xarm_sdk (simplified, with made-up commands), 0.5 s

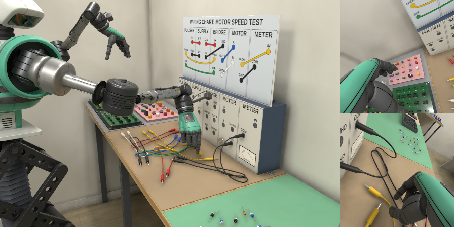R 479 -518 49, 9 -6 -99, -59 -81 0, 7, tips 15 30 124, 16 63 126, 6 43 74, -10 40 66, -22 39 59. L 489 -39 353, 0 0 -100, -100 0 0, 96, tips 15 12 123, 21 -106 124, 4 -106 125, -13 -107 122, -28 -104 102. Base. Camera -292 -1152 510, 67 67 -31, 70 -71 -1
right.set_servo_cartesian([478.6, -518.2, 49.3, -179.9, -6.1, -36.0])
right.set_gripper_position(66)
right.move_thumb(14.9, 30.4, 124.3)
right.move_index(15.5, 62.6, 125.7)
right.move_middle(5.9, 43.2, 74.0)
right.move_ring(-9.6, 40.2, 65.7)
right.move_little(-21.7, 39.2, 59.3)
left.set_servo_cartesian([488.5, -39.1, 353.3, -179.9, -0.2, -90.0])
left.set_gripper_position(850)
left.move_thumb(15.1, 12.0, 123.1)
left.move_index(21.1, -105.7, 124.2)
left.move_middle(4.0, -106.2, 125.3)
left.move_ring(-12.5, -106.9, 121.6)
left.move_little(-28.1, -104.4, 102.2)
base.move(0.0, 0.0, 0.0)

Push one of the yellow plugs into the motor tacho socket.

right.set_servo_cartesian([493.3, -541.4, 39.8, -179.7, -9.8, -40.8])
right.set_gripper_position(68)
right.move_thumb(14.9, 30.2, 124.3)
right.move_index(15.4, 62.4, 125.7)
right.move_middle(5.8, 43.4, 73.5)
right.move_ring(-9.6, 40.1, 65.3)
right.move_little(-21.5, 39.3, 59.3)
left.set_servo_cartesian([488.6, -39.1, 353.2, -179.9, -0.2, -90.0])
base.move(0.1, 0.0, 0.0)
